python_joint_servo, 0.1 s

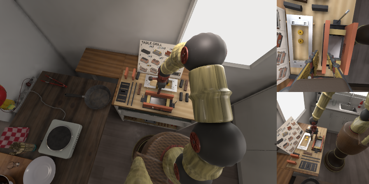R joints -25 24 40 94 0 23 99, 491 215 131, -1 -1 -100, -96 -28 1, 32. Torso joints 420. Base. Camera 33 215 1048, 38 15 -91, 36 -93 0
arm.servo_j([-0.438, 0.419, 0.694, 1.638, -0.009, 0.395, 1.733])
arm.gripper.move(0.032)
torso.move(0.420)
base.move(0.000, 0.000, 0.000)

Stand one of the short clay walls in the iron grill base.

arm.servo_j([-0.497, 0.470, 0.658, 1.565, -0.012, 0.453, 1.559])
